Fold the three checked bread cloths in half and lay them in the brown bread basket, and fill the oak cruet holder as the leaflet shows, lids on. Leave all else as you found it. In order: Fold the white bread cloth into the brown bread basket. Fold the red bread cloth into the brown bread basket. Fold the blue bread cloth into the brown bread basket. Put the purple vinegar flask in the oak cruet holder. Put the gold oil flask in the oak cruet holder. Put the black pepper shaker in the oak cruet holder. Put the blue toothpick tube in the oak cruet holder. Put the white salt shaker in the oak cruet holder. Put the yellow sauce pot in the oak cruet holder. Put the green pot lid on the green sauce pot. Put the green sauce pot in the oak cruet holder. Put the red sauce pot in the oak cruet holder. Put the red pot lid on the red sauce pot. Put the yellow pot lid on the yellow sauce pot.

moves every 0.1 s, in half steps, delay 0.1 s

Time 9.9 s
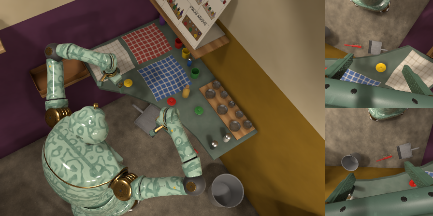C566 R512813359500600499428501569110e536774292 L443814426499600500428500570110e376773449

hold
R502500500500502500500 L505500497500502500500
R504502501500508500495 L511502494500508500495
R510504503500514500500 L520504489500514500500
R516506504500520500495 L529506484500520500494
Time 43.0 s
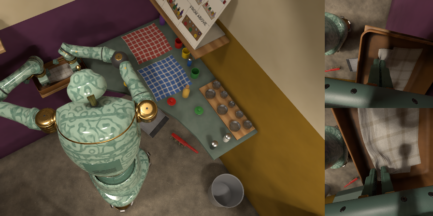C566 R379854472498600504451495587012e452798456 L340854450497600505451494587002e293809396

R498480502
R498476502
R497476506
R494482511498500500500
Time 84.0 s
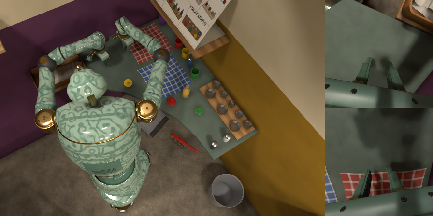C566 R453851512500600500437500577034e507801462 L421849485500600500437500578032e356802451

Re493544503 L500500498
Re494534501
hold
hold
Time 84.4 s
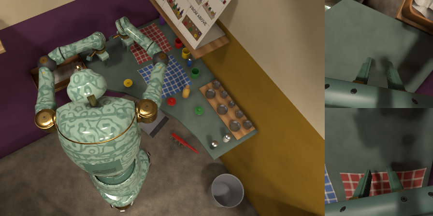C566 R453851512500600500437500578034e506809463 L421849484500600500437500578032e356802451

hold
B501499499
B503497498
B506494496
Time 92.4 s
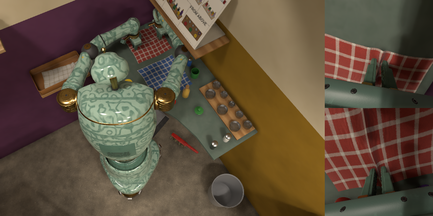C566 R505861542500600500450500587012e537812477 L467860520500600500450500587012e408810478

hold
L500506502500500500503
R500508502
R500508502500500500495 L498506500500500500495
R500506502
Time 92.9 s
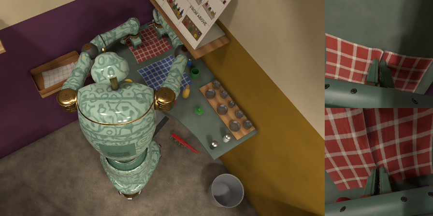C566 R505861542500600500450500587006e537812477 L467860520500600500450500587006e408810478

hold
hold
R500508502
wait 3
R500502500 L498500500
R498494498 L498494498498502502500
R497484493 L497484495
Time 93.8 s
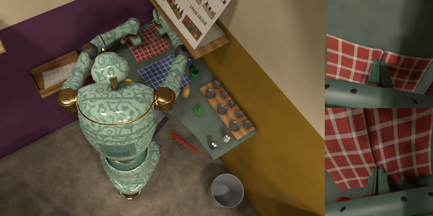C566 R505861542500600500450500587002e537812477 L467860520500600500450500587002e408810478

R496474489 L496474489
R495474483 L492472485
R491478478 L491478480
R491482476 L491482478
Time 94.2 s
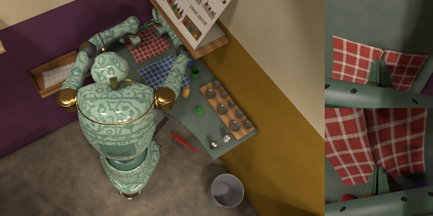C566 R504857540500600500450500587002e539810477 L465855518500600500451500587002e406808479

R491486476 L491484476
R491490478 L493488479
R493492483 L494492485
L497496491
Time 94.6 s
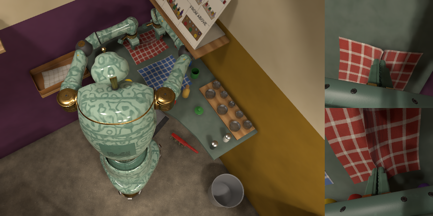C566 R502854535500600500450500587002e542809475 L464852514500600500451500587002e401806479

hold
L500498498
hold
B499501501
B494506507
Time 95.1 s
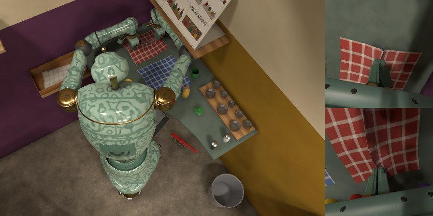C566 R502854535500600500450500587002e542809475 L464852513500600499451500587002e400805479

B486516517
B476527528
B469535535
B467537537
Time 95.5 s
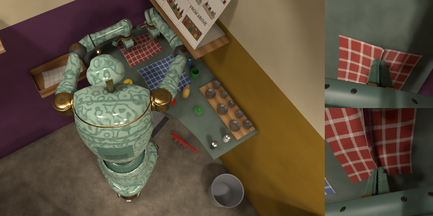C566 R489854532500600500446500584002e532809474 L452852508499600499447500585002e390805472

B470533534
B476526527
B486516517
hold
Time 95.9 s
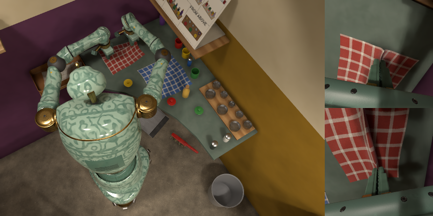C566 R458854521501600500438500579002e508809468 L424852494500600499439500579002e366805452

R506502503
L504502503
hold
hold
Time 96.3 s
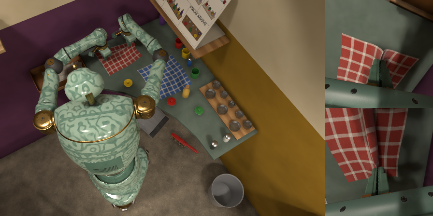C566 R456854520500600500437500578002e506809468 L422852493500600499438500578002e364805450

hold
hold
hold
hold
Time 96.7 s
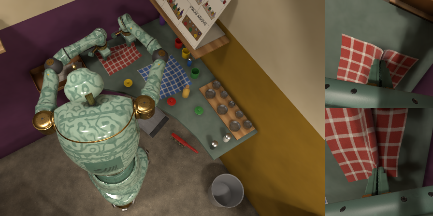C566 R456854520500600500437500578002e505809468 L422852493500600499438500578002e364805450

R498492498 L498492498
R499484496500502500500 L496484497500502500500
R495472493 L492474497
R495464491500504500500 L490466497500504500500
R494456489500506500500 L488456496500504500500
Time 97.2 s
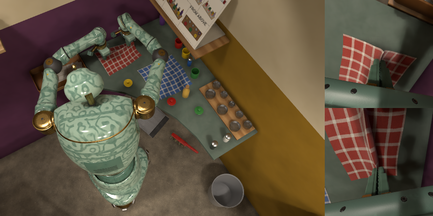C566 R455851520500600500438500579002e505807468 L421849493500600499439500579002e363804450

R492450487500506500500 L488450496500506500500
R490448484500506500500 L487446494500506500500
R492446487500506500500 L487446494500506500500
R492446487500506500500 L487446494500506500500
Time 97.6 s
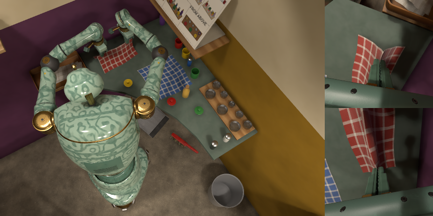C566 R454841517500600500442500581002e505801467 L418839492500600500442500581002e362797449

R492446487500506500500 L486448496500506500500
R490446486500506500500 L486448496500506500500
R490446486500506502500 L485448494500504500500
R486448486500506502500 L481448493502504500500
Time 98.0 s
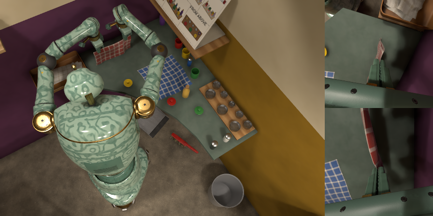C566 R452830515500600500445500584002e503794467 L415828491500600500446500584002e360790448

R480452485502506502500 L477450490504506501500
R472458484504504503500 L467458489504506503500
R464464482506504503500 L459464488506504503500
R456472481508502503500 L453474487507502505500
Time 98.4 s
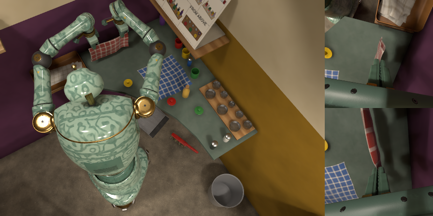C566 R448820512499600501449498586002e501788466 L410818490499600502449498586002e356784445

R452482483509502505500 L452482485507502505500
R450492484509500505500 L450492484509500505500
R448498484509500505500 L448496484509500505500
R446498484511500506500 L446498484509500507500e448506484
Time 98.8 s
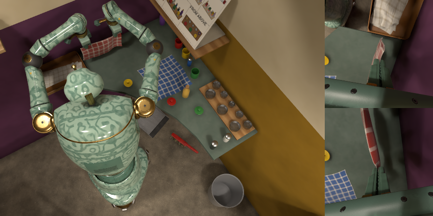C566 R438816509496600508450491586002e497787466 L400815487496600508450491586002e346781442

R446498484511500508500 L446498482509500507500
R448498484511500508500 L448498482509500507500
R448500484511500506500 L448498484511500506500
R446498484511500506500 L448498484511500506500
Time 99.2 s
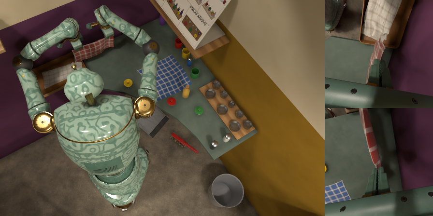C566 R427816505491598515451482585002e492789467 L389814484491598515451482585002e335782438

R446498484509500505500 L446498484509500507500
R448498484509500507500 L448498484509500507500
R448498484511500508500 L448498484509500505500
R448500484511500506500 L448498482509498505500
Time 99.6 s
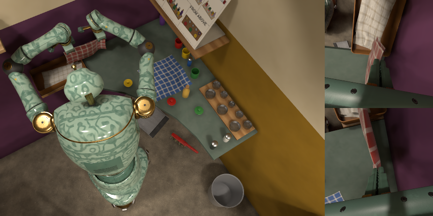C566 R415815502487597522452474584002e486790468 L377814481487596523452474584002e324782433

R448498484511500506500 L446498482509498507500
R448498484511500506500 L446498484511500508500e458514469
R448498482511500506500 L448498484511500508500e460516470
R446498484511500506500e468498495 L448498484509500505500e462516468
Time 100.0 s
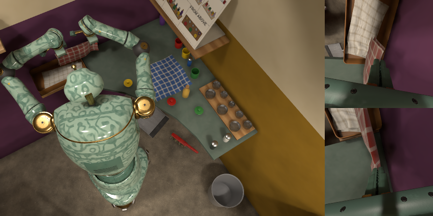C566 R404815499483594530453465582002e479791468 L366814477483594530453465581002e315784426

R448496484511498508500e471492493 L448496482509500505500e460516468
R448496482511498508500e471492493 L446498482509500507500
R448500484509500505500e465494493 L448500484511500508500
R448498486509500505500e467494491 L448500484511500506500
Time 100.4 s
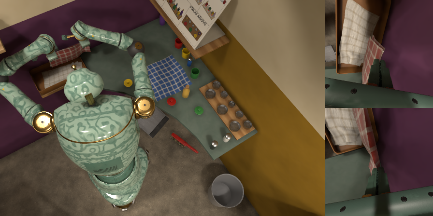C566 R393815495479590537455457578002e473790467 L355814474479590537455457578002e307788419

R448498484511500508500e467492491 L446498482509498505500
R448500484511500508500e467488489 L446500482509498507500
R448504484511500506500e463494488 L450504484509500507500
R449510488509500505500 L449510488509500505500
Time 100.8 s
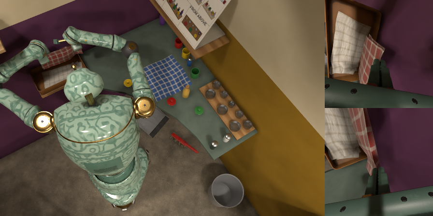C566 R381815492475586543457450575002e465788465 L343814471475586544456450575002e300792411

R453516491507500505500 L451516488507500505500
R462520494506500503500e471506492 L461520492505500505500
R470522495506500503500e481502493 L470522495503500505500
R480518497 L478518497504500503500
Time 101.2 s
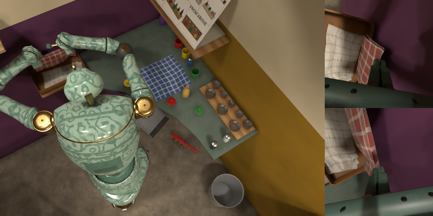C566 R371819491473583548459445572002e457789463 L333818469472583548459444572002e294799402

R488512498502500502500 L484512498
R494504497
R498502498
hold
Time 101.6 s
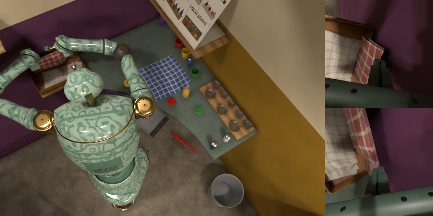C566 R368822490471582550459443571002e455790462 L330821469472582550459443571002e293802399

L500500498
hold
hold
hold
